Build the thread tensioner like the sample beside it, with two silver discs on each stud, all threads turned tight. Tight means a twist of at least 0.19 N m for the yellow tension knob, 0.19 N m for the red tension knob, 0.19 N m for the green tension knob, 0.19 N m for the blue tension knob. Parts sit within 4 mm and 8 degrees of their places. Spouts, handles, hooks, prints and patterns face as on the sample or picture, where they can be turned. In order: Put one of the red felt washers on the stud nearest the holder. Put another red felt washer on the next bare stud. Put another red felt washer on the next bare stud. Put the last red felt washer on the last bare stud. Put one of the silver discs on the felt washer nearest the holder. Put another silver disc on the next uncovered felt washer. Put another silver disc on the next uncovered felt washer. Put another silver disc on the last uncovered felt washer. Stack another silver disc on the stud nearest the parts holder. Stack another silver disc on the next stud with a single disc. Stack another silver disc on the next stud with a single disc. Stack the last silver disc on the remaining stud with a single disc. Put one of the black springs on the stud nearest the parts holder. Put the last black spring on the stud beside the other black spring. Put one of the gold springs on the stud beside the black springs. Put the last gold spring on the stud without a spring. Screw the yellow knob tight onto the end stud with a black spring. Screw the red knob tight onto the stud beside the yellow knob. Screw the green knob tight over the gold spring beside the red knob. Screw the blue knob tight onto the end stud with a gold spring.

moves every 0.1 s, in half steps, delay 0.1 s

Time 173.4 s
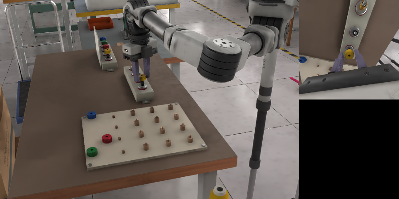C527 R487618514499600499575501566034e538575441

R500500502500492500500
R500500502500454500500
R500500500500412500500
R500500500500390498500
R500500500500386500500
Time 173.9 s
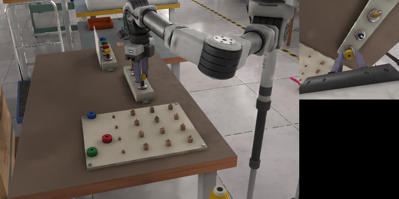C527 R487618514499600499541501591034e538573441

R500500500500386500500
R500500500500384500500
R500500500500384500500
R500500500500386500500
R500500500500386500500
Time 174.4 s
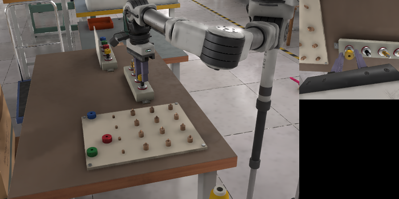C527 R487618514499600499442500581034e539567441

R500500500500386500500
R500500500500386500500
R500500500500386500500
R500500500500384500500
R500500500500384500500
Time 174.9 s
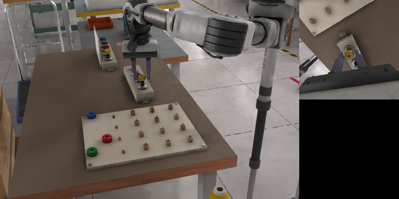C527 R487618514500600499400499491034e540560442

R500500500500386502500
R500500500500386500500
R500500500500386500500
R500500500500386500500e500498502
R500500500500384500500e502506498
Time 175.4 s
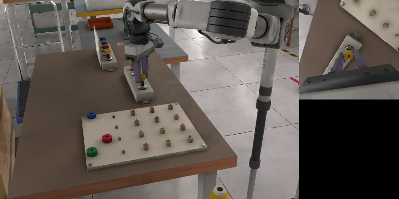C527 R487618514499600499458499409034e542551444

R500500500500384500500e502498500
R500498500500386500500e500504498
R500500500500386500500
R500502500500386500500e500502500
R500500500498386500500e498506498
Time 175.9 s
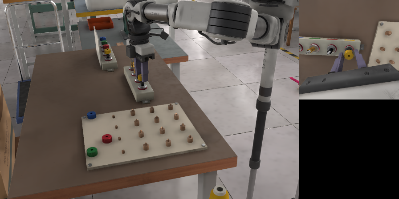C527 R487618514500600499557500418034e542552444

R500500500500386500500
R500500500500384500500
R500500500500384500500e500496502
R500498500500394500500e498508498
R500500500500432500500
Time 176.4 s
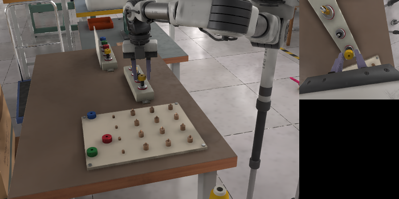C527 R487618514499600499600501508034e543550444

hold
hold
R500500500500500500483
hold
hold
hold
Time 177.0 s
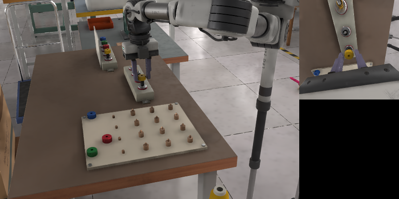C527 R487618514499600499596501528031e543550444

hold
hold
R500500500500508500500
R500500500500546500500
R500500500500588500500
R500500500500610500500e493538491
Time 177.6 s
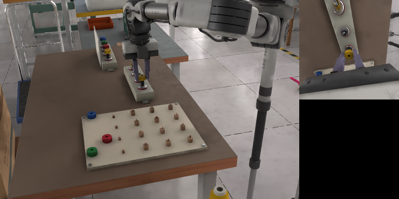C527 R487618514499600499599501515026e543551444

R500500500500614500500
R500500500500616500500
R500500500500616500500
R500500500500614500500
R502500500500614500500
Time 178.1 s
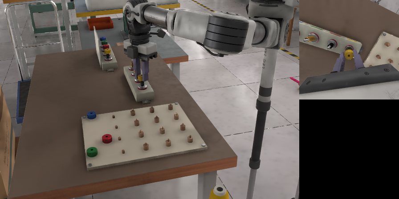C527 R487618514499600499564500423026e541560442

R502500500500614500500
R502500500500614500500e494534497
R502500500500616500500
R502500500500616500500
R502500498500614500500
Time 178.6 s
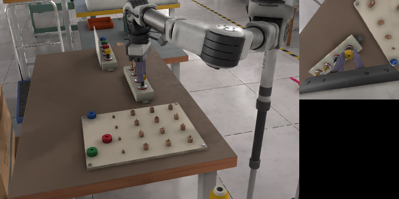C527 R487618514499600499466499406026e539567441

R502500498500614500500
R502500498500614500500
R502500498500614500500
R500500498500614500500
R500500498500616500500e502492500
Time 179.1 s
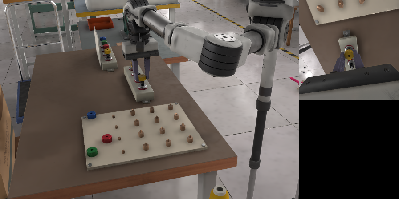C527 R487618514499600499402499482026e538572441

R500500498500616500500
R500500498500614500500
R500500498500614500500
R500500498500614500500e500502500
R500500498500614500500e504480499
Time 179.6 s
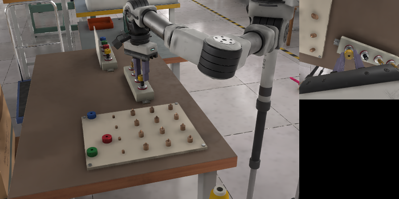C527 R487618514500600499435500576026e538574441

R500500498500614500500
R498500498500614500500
R498500498500616500500
R498500498500616500500
R498500498500606500500
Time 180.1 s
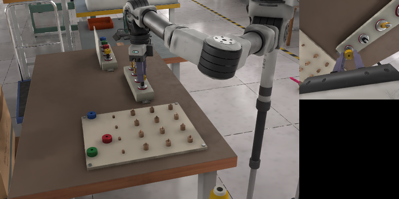C527 R487618514500600499533501594026e538574441

R498500500500568500500
hold
R500500500500504500500
hold
R500500500500500500510
R498500500500500500508
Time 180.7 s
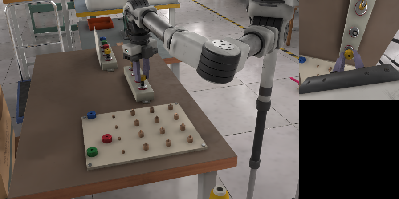C527 R487618514499600499576501565026e537576441

hold
hold
hold
R500500500
R502500500500492500500
R502500500500452500500
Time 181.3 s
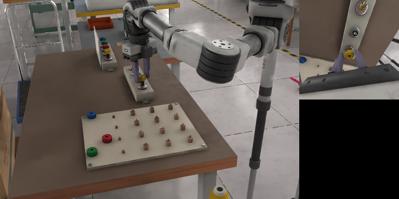C527 R487618514499600499575501566034e537576442

R500500500500412500500
R500500500500390500500
R500500500500386500500
R500500500500386500500
R500500500500386500500
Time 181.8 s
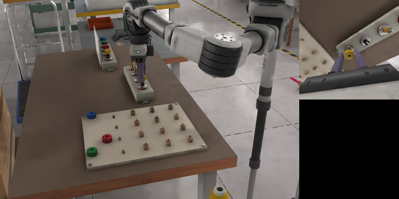C527 R487618514499600499501501600034e538572441

R500500500500384500500
R500500500500384500500
R500500500500386500500
R500500500500386500500
R500500500500386500500
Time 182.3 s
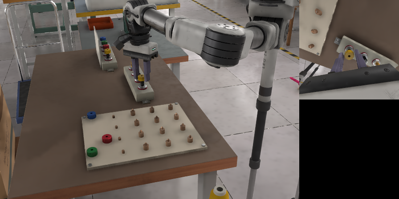C527 R487618514500600499414500551034e539566441

R500500500500386502500
R500500500500386502500
R500500500500384500500
R500500500500384500500
R500498500500386500500
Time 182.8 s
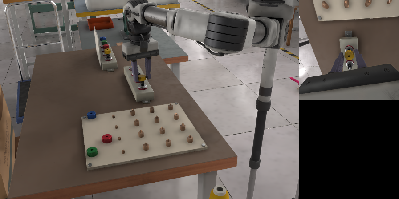C527 R487618514499600499413499451034e541558442

R500500500500386500500e506478503
R500500500500386500500
R500500500500386500500e502490502
R500498500500386500500e502500498
R500500500500384502500
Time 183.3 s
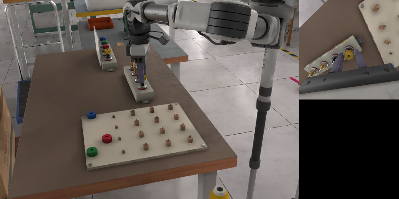C527 R487618514500600499498499400034e542552444

R500502500500384500500e500502500
R500500500500386500500e498508498
R498500500500386500500e498502500
R500500500500386500500e498504500
R500500500500386500500
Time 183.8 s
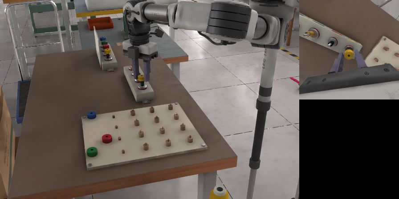C527 R487618514499600499586500448034e542552444

R500500500500386500500e505480505
R500500500500392500500
R500500500500432500500
R500500500500474500500
hold
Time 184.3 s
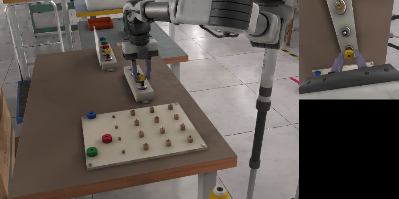C527 R487618514499600499596501528034e543548445

R500500500500500500483
hold
hold
hold
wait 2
R500500500500508500500
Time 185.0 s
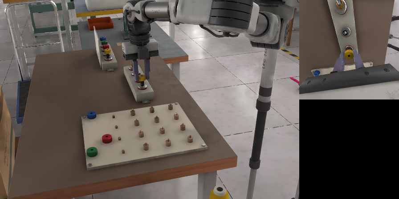C527 R487618514499600499596501528026e543548445

R500500500500546500500
R500500500500588500500
R500500500500610500500
R500500500500614500500e491540491
R500500500500614500500
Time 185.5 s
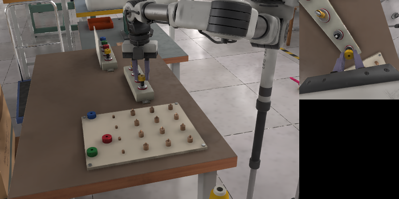C527 R487618514499600499597500476026e542552444

R500500500500614500500
R500500500500616500500
R500500500500616500500
R502500500500614500500
R502500500500614500500
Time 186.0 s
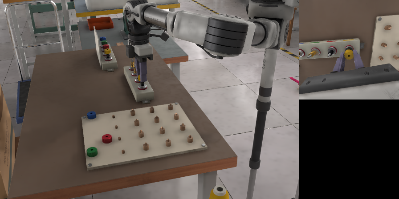C527 R487618514499600499527500404026e541561442

R502500500500614500500
R502500498500616500500
R502500498500616500500
R502500498500614500500e496526499
R502500498500614500500
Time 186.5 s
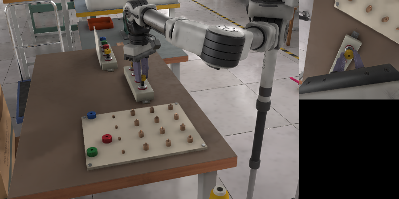C527 R487618514499600500431499428026e539567441

R500500498500614500500
R500500498500614502500
R500500498500614502500
R500500498500616500500e502500498
R500500498500616500500e504488497
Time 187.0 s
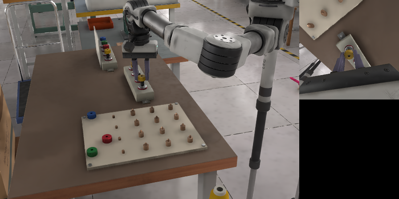C527 R487618514500600499403500523026e538573441

R500500498500614500500
R500500498500614500500
R500500498502614500500
R500500498502614500500e504498497
R500500498502614500500e508480497
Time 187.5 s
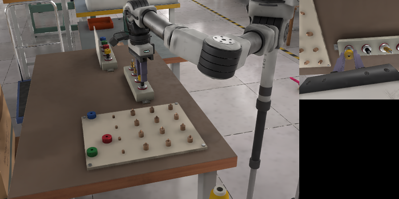C527 R487618514500600499472501596026e538574441

R498500498502614500500
R498500498502614500500
R498500500502608498500
R500500500500570498500
hold
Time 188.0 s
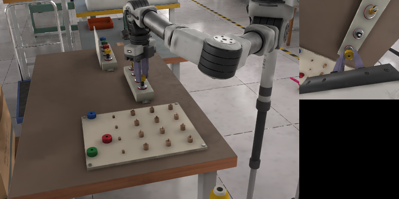C527 R487618514499600499567502574026e538574441

hold
R500500500500500500500
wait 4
R500500500500500500510
R500500500500500500508
hold
hold
hold
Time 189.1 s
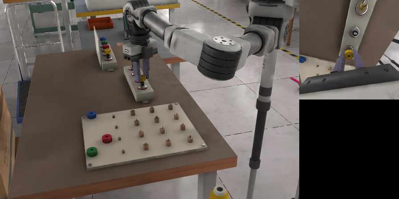C527 R487618514499600499575502566026e538574441

hold
R500500500500492500500
R500500500500454500500
R500500500500412500500
R500500500500390500500
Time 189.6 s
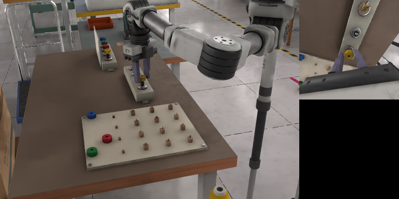C527 R487618514499600499566502575034e538573441

R500500500500392502500
R500500500500432502500
R500500500500474500500
R500500500
R500500500500500500483
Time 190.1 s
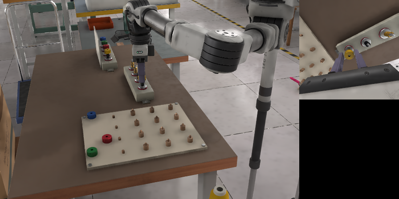C527 R487618514499600498501502600034e539569441

hold
hold
R500500500
R500500500500504500500
R500500500500518500500
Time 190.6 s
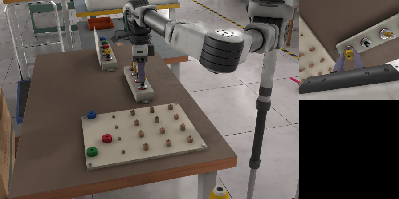C527 R487618514499600499501501600026e539570441

R500500500500536500500
R500500500500544500500
R500500500500546498500
R500500500500546498500
R500500500500544500500
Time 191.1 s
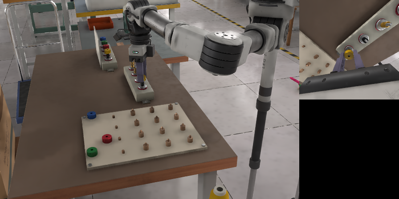C527 R487618514499600499529502596026e538571441

R500500500500530500500
hold
hold
R500500500500502498510
R500500500500502498508
hold
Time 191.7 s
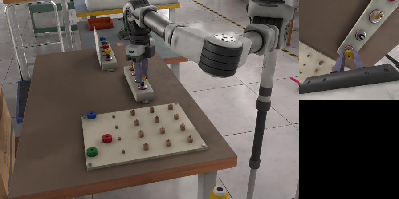C527 R487618514499600499547502588026e538572441

R500500500500502500500
hold
hold
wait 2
R500490500
R500478498
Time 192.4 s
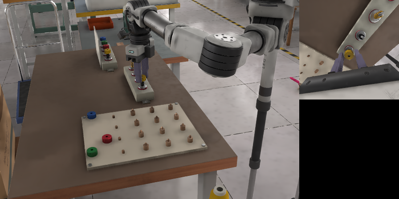C527 R487618514499600499548502588034e538572441

R497466490
R493464477500498500500
R483474452500482500500
R476490429500462500500
R472500413500436500500
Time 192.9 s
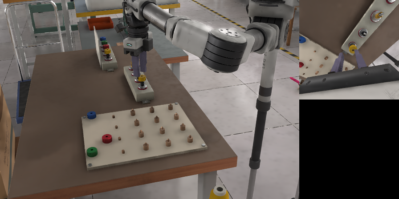C527 R486611509499600499544502590034e541569440

R469504407500416500500
R469504405500408500500
R469504405500406500500
R469504405500406500500
R469504405500406500500e523502489
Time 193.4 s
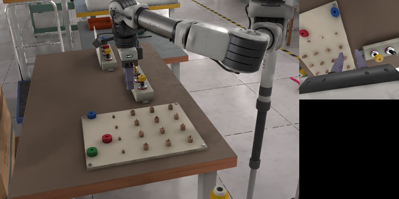C527 R478611485500600499473501596034e551567434

R469506405500406500500
R469506405500406500500
R469504405498406502500
R469504407498406500500
R472510413498406500500
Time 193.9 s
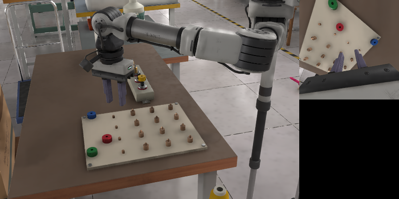C527 R470613460500600499409500541034e555567433

R475518425500406500500
R483532450500406500500
R490540473498410500500
R495538491498428500500
R497526496500448502500
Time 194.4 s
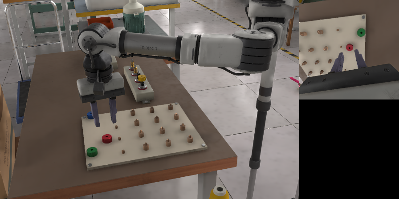C527 R465619443500600499409500458034e554568433

R500516500500472500500
R502510500
hold
R500502500
hold
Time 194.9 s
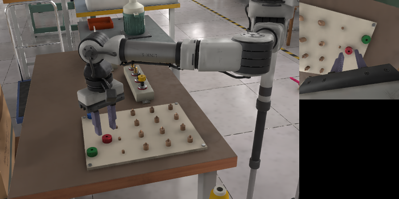C527 R465623442500600499422500437034e554569433

hold
R500510502
R500520502500500502500
R500526502
R500524502
R500522502
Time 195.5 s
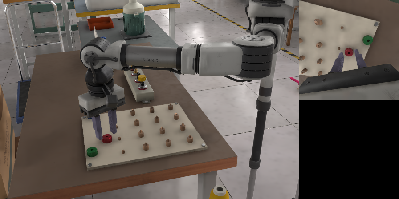C527 R465627443500600499422499438034e554571432

R500518500
R500514500
R500510500
hold
hold
